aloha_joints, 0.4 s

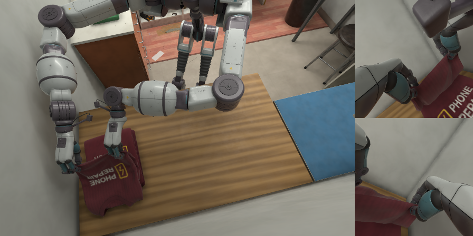R joints 118 52 -99 86 -126 27 -137, 959 -288 1000, 38 11 -92, 89 24 39, 0, tips 21 50 152, 28 72 154, 6 70 153. L joints 113 10 -93 90 26 -94 96, 849 -135 999, 37 12 -92, -89 -26 -39, 1, tips 19 -49 152, 32 -70 154, 6 -71 155. Torso joints 431. Base. Camera 947 209 1801, -37 -16 -92, -28 96 -5
[1.967, 0.172, -1.615, 1.569, 0.446, -1.645, 1.674, 0.01, 0.019, -0.049, 0.152, 0.032, -0.070, 0.154, 0.006, -0.071, 0.155, 2.052, 0.916, -1.722, 1.500, -2.202, 0.473, -2.389, 0.00, 0.021, 0.050, 0.152, 0.028, 0.072, 0.154, 0.006, 0.070, 0.153, 0.431, 0.000, 0.000, 0.000]

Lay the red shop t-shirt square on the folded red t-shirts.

[1.949, 0.157, -1.628, 1.579, 0.430, -1.663, 1.700, 0.01, 0.026, -0.082, 0.137, 0.029, -0.046, 0.143, 0.007, -0.058, 0.149, 2.018, 0.948, -1.708, 1.528, -2.256, 0.452, -2.354, 0.00, 0.026, 0.082, 0.137, 0.029, 0.047, 0.143, 0.007, 0.060, 0.149, 0.432, 0.000, 0.000, 0.000]
